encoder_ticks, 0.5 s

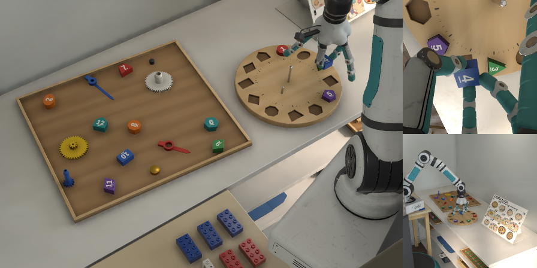R joints 49 26 110 0 44 29, 387 -374 113, 0 1 -100, 20 -98 -1, 27, tips 0 -20 145, 97 -31 142, 11 17 145, -15 19 147, -89 -29 145. Torso joints 625. Base. Camera -101 772 1316, 38 -48 -79, -77 -64 2
2605,2346,3303,2051,2547,2382,27,0,-20,145,97,-31,142,11,17,145,-15,19,147,-89,-29,145,625,0,0,2048

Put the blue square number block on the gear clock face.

2650,2436,3291,2049,2465,2393,12,-1,-10,140,100,-32,140,3,13,142,-3,6,138,-90,-30,145,625,0,0,2048
